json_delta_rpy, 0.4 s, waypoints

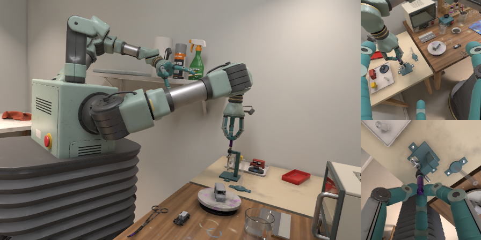R 584 -264 179, 0 0 -100, -83 -56 0, 3, tips 0 -13 145, 9 6 145, -4 3 145. L 452 -41 393, -5 -87 -49, -95 -11 29, 142, tips 0 82 147, 71 -41 147, -71 -41 147. Base. Camera -286 -778 370, 72 68 -14, 69 -71 9

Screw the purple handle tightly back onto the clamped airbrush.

{"right": {"position": {"x": 3.5, "y": 2.5, "z": 0.5}, "rotation": {"roll": 0.0, "pitch": 0.1, "yaw": -58.2}, "grip": 0.17, "thumb": {"thumb_x": 0.0, "thumb_y": 24.1, "thumb_z": -16.1}, "index": {"index_x": -28.1, "index_y": -18.1, "index_z": -24.0}, "middle": {"middle_x": 27.1, "middle_y": -18.1, "middle_z": -27.1}}, "left": {"position": {"x": 0.1, "y": 0.2, "z": -0.1}}, "base": {"forward": 0.1, "left": -0.1, "turn_left": 0.0}}
